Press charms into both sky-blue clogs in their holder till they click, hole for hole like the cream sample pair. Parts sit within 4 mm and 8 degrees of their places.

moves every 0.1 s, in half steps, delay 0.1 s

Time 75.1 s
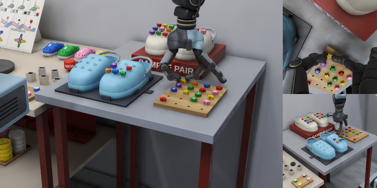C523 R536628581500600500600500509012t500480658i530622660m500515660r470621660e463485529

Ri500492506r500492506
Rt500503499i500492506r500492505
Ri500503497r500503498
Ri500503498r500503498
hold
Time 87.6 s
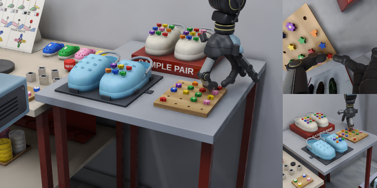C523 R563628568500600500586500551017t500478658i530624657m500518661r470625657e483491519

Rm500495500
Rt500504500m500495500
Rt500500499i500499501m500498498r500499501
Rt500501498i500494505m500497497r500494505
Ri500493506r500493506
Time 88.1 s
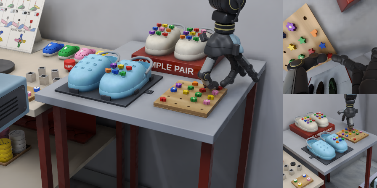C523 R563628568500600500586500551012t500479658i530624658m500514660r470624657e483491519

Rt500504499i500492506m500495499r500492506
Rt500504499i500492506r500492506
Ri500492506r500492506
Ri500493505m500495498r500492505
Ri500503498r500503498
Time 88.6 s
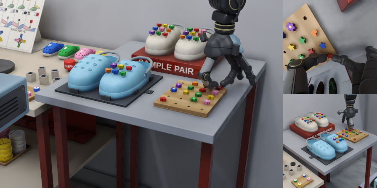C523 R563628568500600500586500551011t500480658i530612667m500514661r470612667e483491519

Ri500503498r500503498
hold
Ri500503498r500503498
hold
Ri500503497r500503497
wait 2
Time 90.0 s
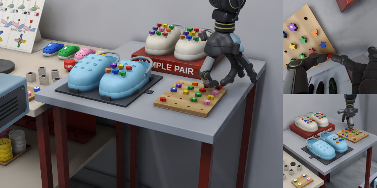C523 R563627568500600500586500551011t500480658i530617663m500514661r470617663e482491518

R478460503500504500500
R454454505500510500500
R427454508500516500500
R399456508500524500500
R383456511500532500500e409434509
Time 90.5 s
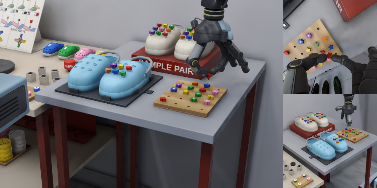C523 R552617569500600500590499544011t500480658i530617663m500514661r470617663e475481518

R373460513500538502500e401438510
R373462513500542502500
R371466512500542502500
R373468513498540502500
R379472513498536502500
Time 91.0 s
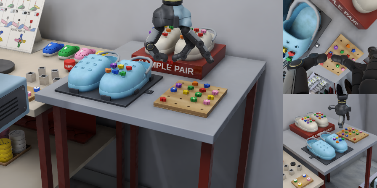C523 R520607572500600501599499511011t500480658i530617663m500514661r470617663e451465519

R391478512498530502500
R409484509500524502500
R425490508500516502500
R442496507500510500500
R454500503498506500500
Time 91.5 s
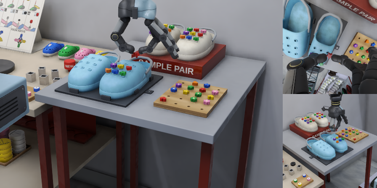C523 R496603574500600501599500489011t500480658i530617663m500514661r470617663e432456517

R468504502
R480506503500502502500
R490508501
R496506502
R498504500
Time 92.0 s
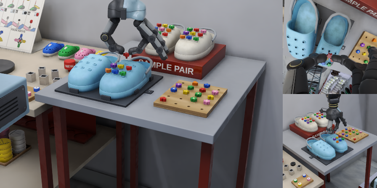C523 R490604575500600500599500486011t500480658i530617663m500514661r470617663e428455517

hold
hold
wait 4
R500506500
R500512500
R500514500
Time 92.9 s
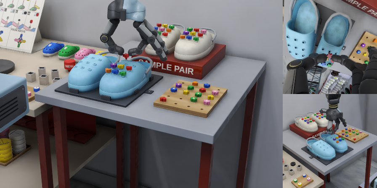C523 R490605575500600500599500486011t500480658i530617663m500514661r470617663e428456517

R500512500
R500510500
R500510500
R500510500
R500510500
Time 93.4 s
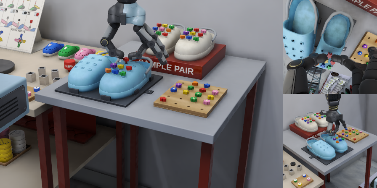C523 R490608575500600500599500487011t500480658i530617663m500514661r470617663e429457519

R500508500
R500506500
hold
R500502500
hold
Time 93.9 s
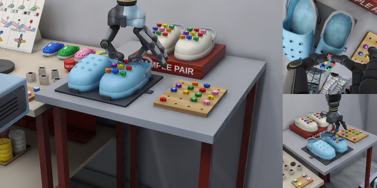C523 R490609575500600500599500487012t500480658i530617663m500514661r470617663e430458520

hold
R500500500t500502499i500502499m500497499r500502499
Rt500501500i500499500m500499500r500499500
Rt500499500i500499500m500501500r500499500
R500498500
Rt500498500m500502500
Rt500497500i500503499m500505500r500503499
Rt500494499i500503498m500508499r500505497
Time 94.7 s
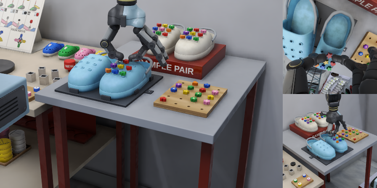C523 R490609575500600500599500486014t500478659i530617662m500516661r470617662e430458520

R500498500t500496499i500504497m500506499r500505497
R500494500t500499500i500505496r500504497
R502492500
R508492498498500496500t500501500r500501499
R514492497498500494500
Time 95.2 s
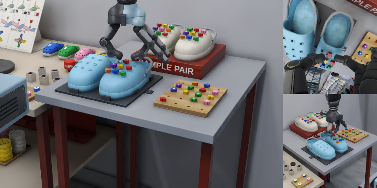C523 R490608575500600500599500486024t500475658i530624657m500522660r470624658e429457519

R520494497498500492500
R524498495498500492500r500502498
R518504497498500492500
R510508499
R504510498r500503497
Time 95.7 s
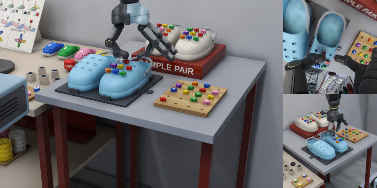C523 R495608574506600499599494486024t500475658i530624657m500523660r470623659e428458520

R504514498
R502518500
R500522500
R502524500
R504524500t500498504
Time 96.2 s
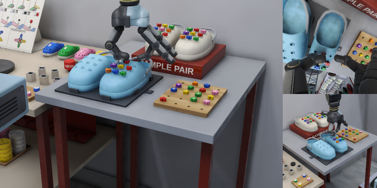C523 R495609574506600499599494487022t500477654i530624657m500523660r470622659e428459521

Rt500497505
R504522500t500497506
Rt500497507
Rt500496508
Rt500496509
R504512498t500495509
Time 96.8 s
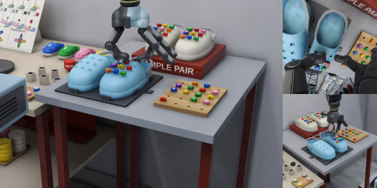C523 R495610574505600500599495487022t500477654i530624657m500523660r470622659e429459521

R504494498t500494509
R510484495498500496500t500494508
R523478485
R544486471500496498500
R571502454500490502500t500502497
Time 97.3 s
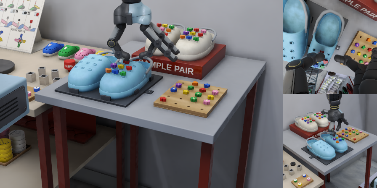C523 R497607573506600499599494487027t500472663i530624657m500523660r470622659e429458519

R594522441500486504500t500503495e568514494
R606534434500484506500t500503495e582524497
R606540430500482504500
R602542432502482504500
R594540439502484504500
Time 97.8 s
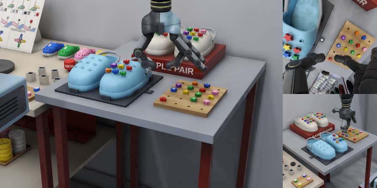C523 R519612559503600499600497499024t500475659i530624657m500523660r470622659e446461517

R577536450500488504500
R560532463500492502500
R544526471
R533522478500498500500
R521518485500498500500
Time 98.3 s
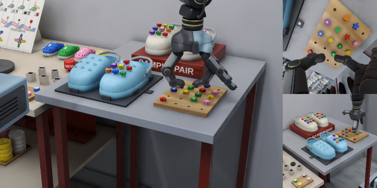C523 R537620548500600500600500508024t500475658i530624657m500523660r470622659e464468514

R512516493
R506510496
R502506498
hold
hold
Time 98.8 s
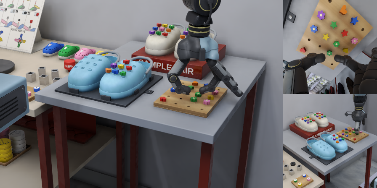C523 R541624545500600500600500509024t500475658i530624657m500523660r470622659e467471514

hold
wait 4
R500506500
R500512500
R500516502
R500514502
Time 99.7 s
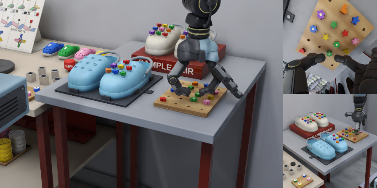C523 R541625545500600500600500509024t500475658i530624657m500523660r470622659e468471514

R498512500
R500510498
R500506500
R500502500
hold
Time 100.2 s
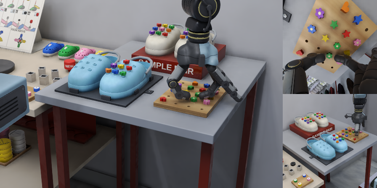C523 R541628545500600500600500509024t500475658i530624657m500523660r470622659e469473515

hold
R500500500
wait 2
Rt500503500m500497500r500502498
Rt500504500m500495500
hold
Rt500504499m500495500r500503497
Rt500504499m500495500
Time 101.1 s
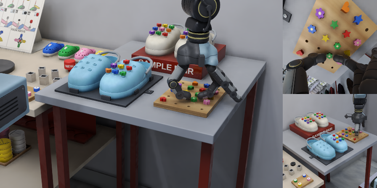C523 R541628545500600500600500509018t500478658i530624657m500519660r470621660e469473515

Rm500495500
Rt500504500m500495500
Rt500500499m500498499
Rt500501498i500495505m500496497r500501499
Ri500493506r500498502
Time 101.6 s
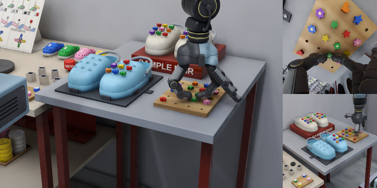C523 R541628545500600500600500509011t500480659i530624657m500515661r470621660e469473515

Rt500503498i500493506m500496498r500496503
Ri500493506r500496503
Rt500504499i500493505
Rr500495503
hold
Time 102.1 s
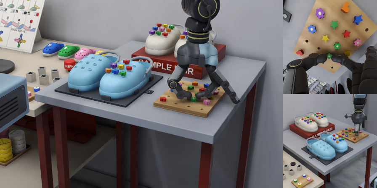C523 R541628545500600500600500509011t500480658i530615666m500514660r470616664e469473515

Ri500503498r500503498
Rr500503498
Ri500503498r500503498
Ri500503497r500503498
Ri500503498
Ri500503497r500502498
Ri500503497r500501499
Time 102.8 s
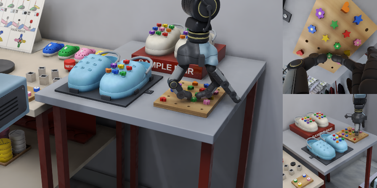C523 R541628545500600500600500509011t500480658i530618663m500514660r470619662e469473515

hold
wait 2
R500498500
R500494500
R500488500
R498480500
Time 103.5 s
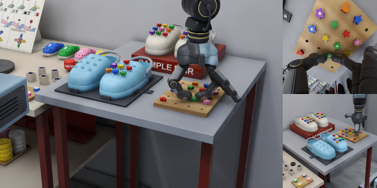C523 R541628545500600500600500509011t500480658i530614666m500514660r470619662e469473515

R494470504
R483462509500498500500
R465456522500494500500
R444452533500488500500
R421452545500480500500
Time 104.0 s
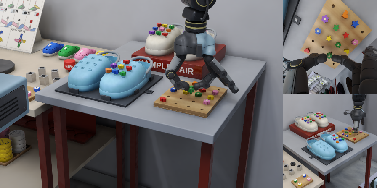C523 R537620547500600500599500511011t500480658i530614666m500514660r470619662e464468513

R407452553500474500500
R398454558498470500500
R396456560498470500500
R394460562498468502500
R396464562500468502500
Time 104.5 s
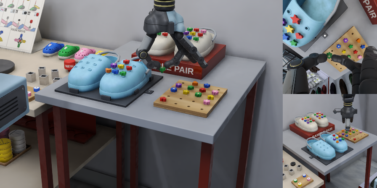C523 R515608560501600500595499532011t500480658i530614666m500514660r470619662e448458512

R405472556500472502500
R415478549500478502500
R429486542500484502500
R442494535500488500500
R456504525500492500500
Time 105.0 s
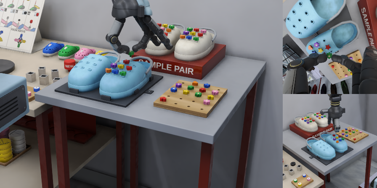C523 R492601574500600500585500552011t500480658i530614666m500514660r470619662e435453511

R467508520
R479514511500498502500
R488516507
R496514504
R500508502
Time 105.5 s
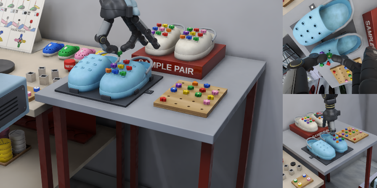C523 R484604578500600500583500556011t500480658i530614666m500514660r470619662e433454513

hold
hold
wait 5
R500504498
R502510498
R502514498
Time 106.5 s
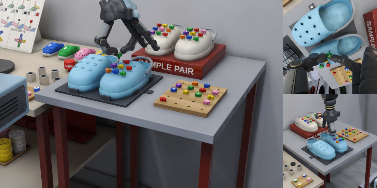C523 R484605578500600500583500556011t500480658i530614666m500515660r470619662e433454514

R502512498
R500510498500498498500
R500510498
R500510500
R500510500
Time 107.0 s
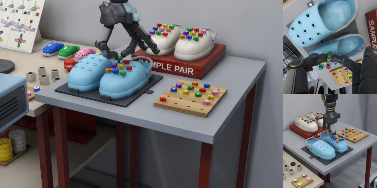C523 R484608578501600500582500557011t500480658i530614666m500515660r470619662e434455515

R500508500e498504508
R498506500e496504506
R498504500e498502504
Re500502500
hold
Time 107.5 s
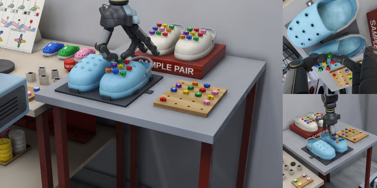C523 R484610578501600500583500556011t500480658i530614666m500515660r470619662e433456516

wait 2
R500500500t500502499i500501499m500498499r500501499
R500498500t500499500i500501500m500499500r500501500
Rm500501500
Rr500499501
Rt500498500i500500501m500502500
Rt500496500i500505496m500505500r500502498
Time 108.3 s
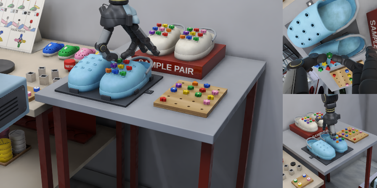C523 R484610578501600500583500556012t500480658i530614666m500515660r470620662e433456516

R500498500t500495500i500507494m500507500r500504497
Rt500497500i500506495r500505496
R500494500i500508493
R500492500i500505496
R506490504502500498500i500505496r500502498
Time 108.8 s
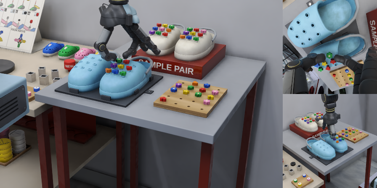C523 R484609578501600500583500556024t500476658i530620661m500522660r470623659e433456516

R512492509504500496500
R517494511504500494500r500503497
R519498513504500492500i500503497
R515504511504500494500
R510508507
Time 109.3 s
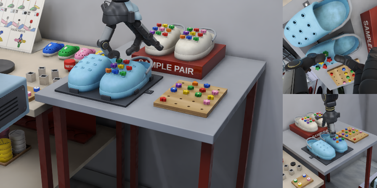C523 R487607580504600503582495556024t500475658i530623659m500523660r470622659e433455516

R506512502502500498500
R502514500
R500518500
R500522500
R502524502
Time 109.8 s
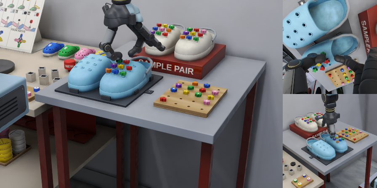C523 R488609581506600504582493556023t500476656i530622659m500523660r470622659e433456517

R502524502t500498503
R504524502t500497505
hold
Rt500497507
Rt500496508
hold
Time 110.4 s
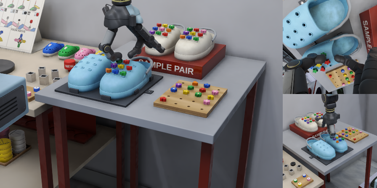C523 R488610581505600504582494557023t500477654i530622659m500523660r470622659e434457517

R502512502t500495509
R502496502t500495509
R506480498500502496500t500495508
R515470491
R533470476500508498500t500498501
